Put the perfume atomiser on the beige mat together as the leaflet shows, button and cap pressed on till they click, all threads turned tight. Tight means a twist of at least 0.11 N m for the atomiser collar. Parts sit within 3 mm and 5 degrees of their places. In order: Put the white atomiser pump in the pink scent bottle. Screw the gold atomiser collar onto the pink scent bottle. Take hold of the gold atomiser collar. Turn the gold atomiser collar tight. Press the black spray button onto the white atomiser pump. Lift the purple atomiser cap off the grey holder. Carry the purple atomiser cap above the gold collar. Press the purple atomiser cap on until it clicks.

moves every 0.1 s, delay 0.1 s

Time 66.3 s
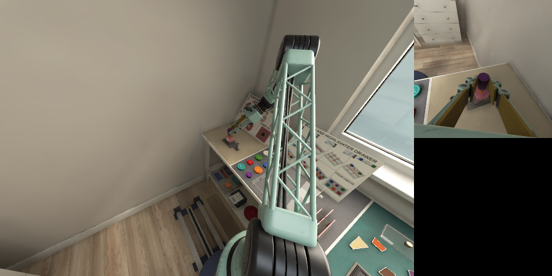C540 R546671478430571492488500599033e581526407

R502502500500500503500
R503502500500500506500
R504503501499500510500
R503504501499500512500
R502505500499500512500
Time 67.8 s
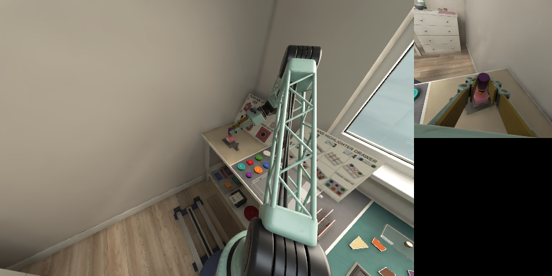C540 R547670478421561491489499599033e587533408

R497499499501500492500
R498500500501499494500
R499502500
R499504500
R500504500
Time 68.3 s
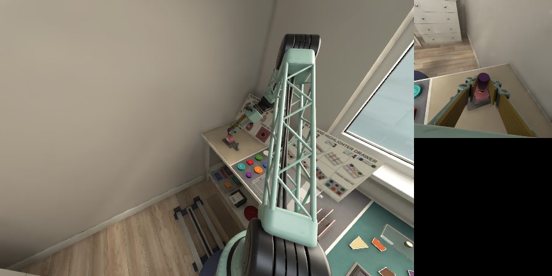C540 R545671478430571492488500599033e581525407

R500503500
R501501500
R502500500
R502500500
R502500500
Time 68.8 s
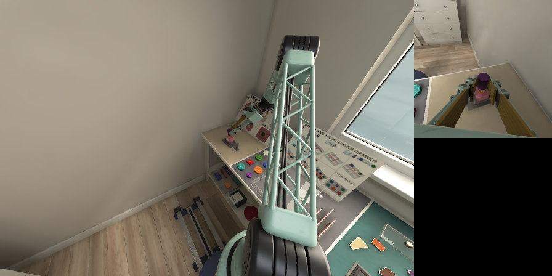C540 R546672478430571492488500599033e581527407

R502501500500500503500
R503502501499500506500
R503504501499501509500
R503504500499501511500
R502504500499500512500
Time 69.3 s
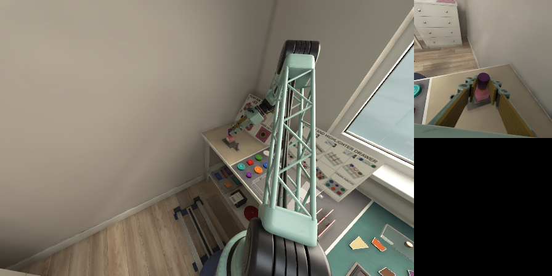C540 R547673478425566491488500599033e585531408

R502505500499500510500
R501504500499500506500
hold
hold
R498497500
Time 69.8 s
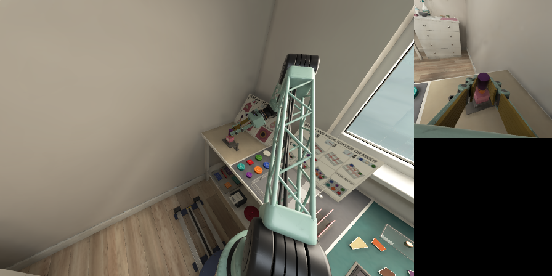C540 R548673478416554490488500599033e591542411

R498492500500500498500
R496491500501500493500
R495495500501500489500
R495498500501500488500
R497499501501500489500
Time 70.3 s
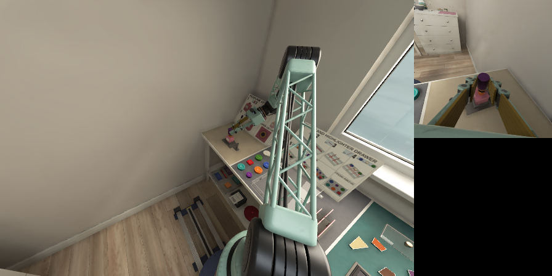C540 R546671478421561491489500599033e587533409

R497499501501499491500
R498500500501499494500
R499502500500500497500
R499504500
R499505500
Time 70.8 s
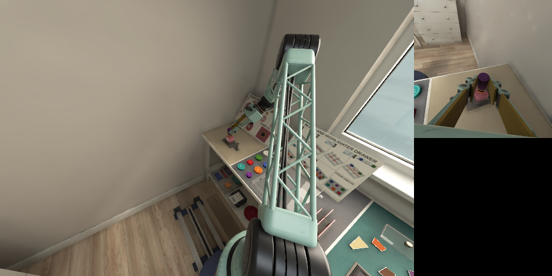C540 R545670478430571492488500599033e580525407

R500503500
R501501500
R502500500
R502500500
R502500500
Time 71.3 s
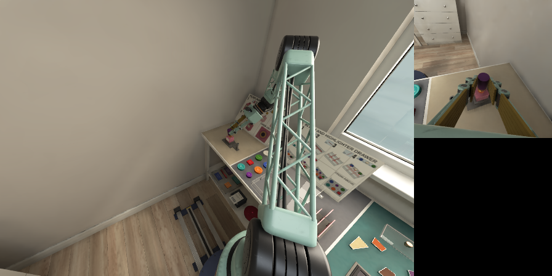C540 R546672478430571492488500599033e581527407

R503501501500500503500
R503502501500500506500
R503504501499500510500
R503504500499500512500
R503505500499500512500
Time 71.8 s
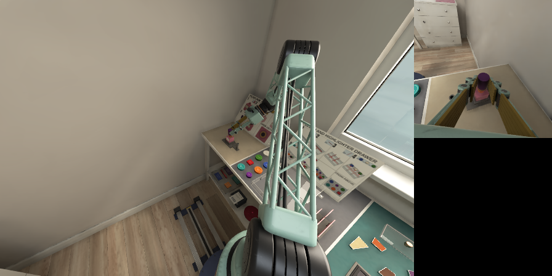C540 R547673478425566491488500599033e585532409

R502507500499501509500
R500504500500501505500
hold
hold
hold
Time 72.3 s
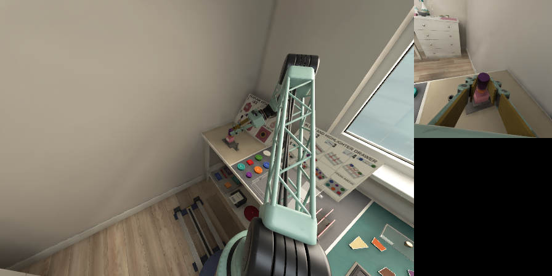C540 R548673478416554490488500599033e591542411

R498498500500500499500
R498493500500500497500
R497492499501500493500
R497496499501500489500
R497498499501499488500
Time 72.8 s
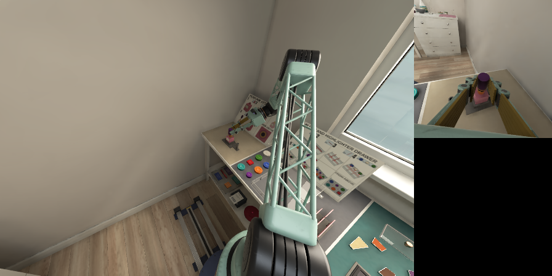C540 R547671478419558491489500599033e588536409

R498499499501499489500
R498499500501500492500
R498500500500500495500
R500501500500500497500
R500503500
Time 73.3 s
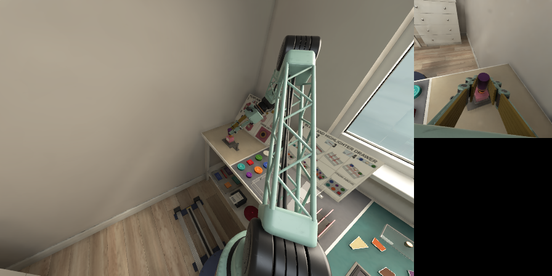C540 R546671478429570492489500599033e581526407

R500504500
R500503500
R501501500
R502500500
R502500500
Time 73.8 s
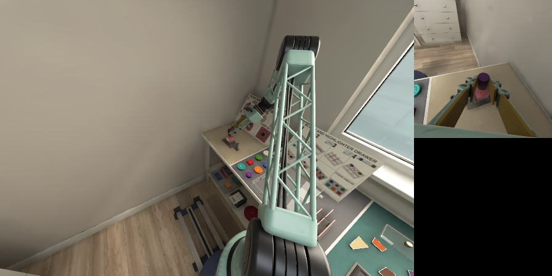C540 R546672478430571492489500599033e581527407

R502500500
R503501500500500503500
R503503501499500506500
R504504501499500509500
R503505501499500511500
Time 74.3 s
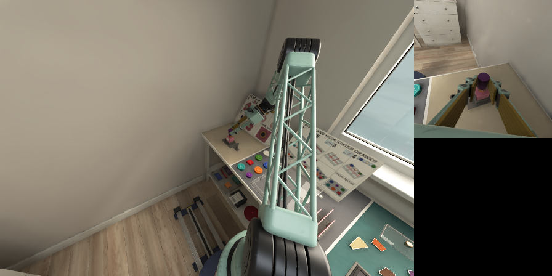C540 R547672478427568492489500599033e584530408

R502506500499500511500
R501505500499500509500
R501502500500501506500
R500501500500501503500
hold
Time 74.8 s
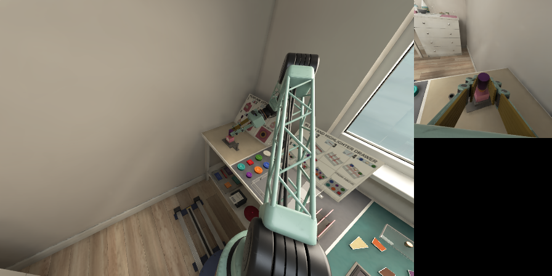C540 R548674478417555490488500599033e591541411

hold
R500501500
R500503500
R500505500
R500506500
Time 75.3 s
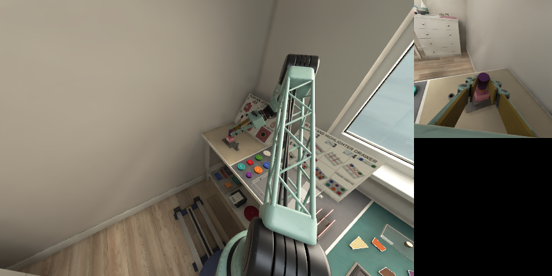C540 R548675478417554490488500599033e591542411

R500506500
R500505500
R500505500
R500505500
R500505500
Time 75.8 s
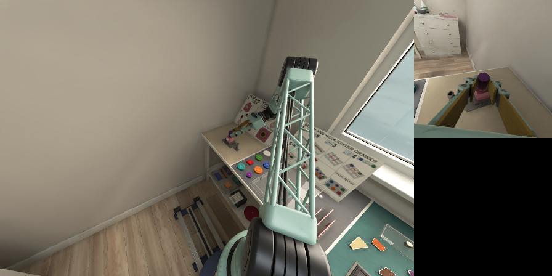C540 R548678478417554490488500599033e591545412

R500506500
R499507500
hold
hold
R499503500500500499524
R499501500
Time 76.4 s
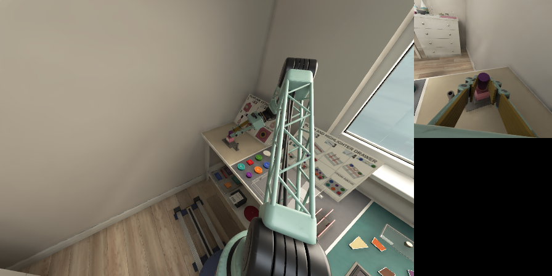C540 R549678478416554490489500599033e592546412

R499500500
R500499500500500500526
R505491500
R512482501500500500530
R519471502
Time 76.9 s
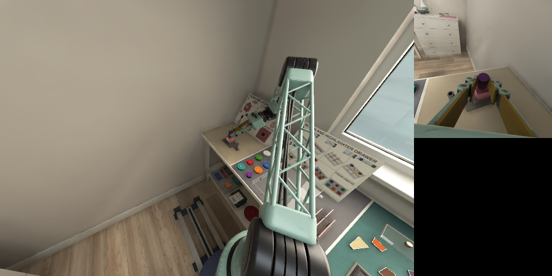C540 R549677478417554490489500599040e592544411

R521468502500500500512
R520469502
R516475502
R510484502
R506490501
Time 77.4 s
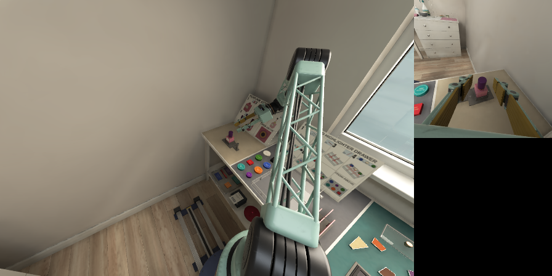C540 R559662479417555491489500599065e596536406

R503496500
hold
hold
hold
hold
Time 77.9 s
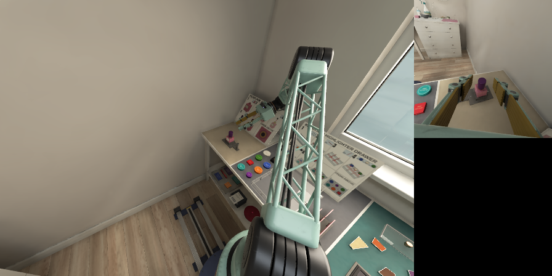C540 R561659479417555491489500599065e596535406

hold
hold
hold
hold
hold
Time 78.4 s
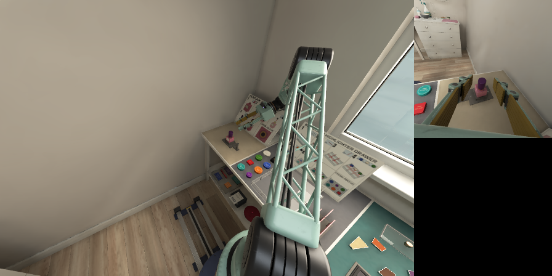C540 R561659479417554491489500599065e597535406

hold
hold
hold
hold
hold
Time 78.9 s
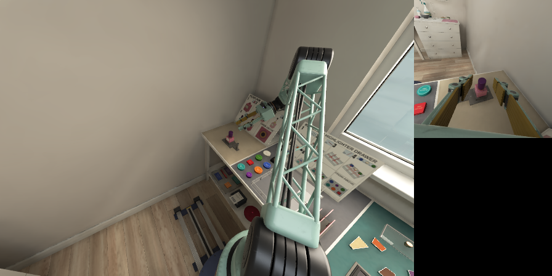C540 R561659479417554491489500599065e597535406

done
